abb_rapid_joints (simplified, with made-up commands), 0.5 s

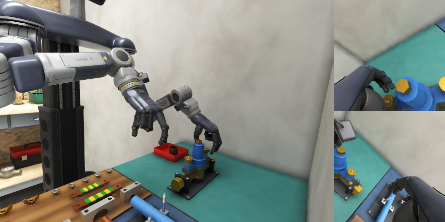R joints 28 71 -86 113 37 -94 77, 455 -49 195, 0 0 -100, 100 1 0, 87, tips 15 -4 124, 24 98 125, 6 98 125, -10 40 66, -21 39 59. L joints 37 32 -55 96 8 -78 31, 554 189 106, 4 -1 -100, -99 -13 -4, 33, tips 18 -22 124, 23 -70 126, 6 -71 125, -10 -40 66, -22 -39 59. Torso joints 646. Base. Camera 757 -442 353, -52 84 -16, 84 53 5
T_ROB_R: MoveAbsJ [27.8,71.3,-85.9,112.9,37.2,-93.8,77.2], v10, fine, tool0;
T_ROB_R: g_MoveTo 87.5;
T_ROB_R: Set_thumb [14.5,-4.4,124.4];
T_ROB_R: Set_index [23.7,98.1,125.3];
T_ROB_R: Set_middle [5.9,98.1,124.9];
T_ROB_R: Set_ring [-10.2,40.3,66.1];
T_ROB_R: Set_little [-21.2,39.2,59.4];
T_ROB_L: MoveAbsJ [37.2,31.7,-55.0,95.8,8.0,-78.5,30.7], v10, fine, tool0;
T_ROB_L: g_MoveTo 33.2;
T_ROB_L: Set_thumb [17.6,-22.3,124.5];
T_ROB_L: Set_index [23.4,-70.3,125.7];
T_ROB_L: Set_middle [6.4,-70.7,125.0];
T_ROB_L: Set_ring [-9.9,-40.0,65.9];
T_ROB_L: Set_little [-21.5,-39.4,59.1];
Set_torso [646.5];
Set_base [0.0,0.0,0.0];

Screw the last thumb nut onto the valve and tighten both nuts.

T_ROB_R: MoveAbsJ [27.8,71.2,-86.0,112.8,37.2,-93.7,77.2], v10, fine, tool0;
T_ROB_R: g_MoveTo 87.6;
T_ROB_R: Set_thumb [14.1,-4.6,123.9];
T_ROB_R: Set_index [23.6,97.9,125.3];
T_ROB_R: Set_middle [6.0,98.8,124.8];
T_ROB_R: Set_little [-21.2,39.3,58.7];
T_ROB_L: MoveAbsJ [32.6,33.6,-53.5,94.2,1.5,-87.3,45.0], v40, fine, tool0;
T_ROB_L: g_MoveTo 32.7;
T_ROB_L: Set_thumb [15.5,-22.0,124.1];
T_ROB_L: Set_index [23.5,-70.2,125.8];
T_ROB_L: Set_middle [6.4,-71.0,125.8];
T_ROB_L: Set_ring [-9.9,-40.0,65.6];
T_ROB_L: Set_little [-21.4,-39.4,59.2];
Set_base [0.2,0.2,0.0];
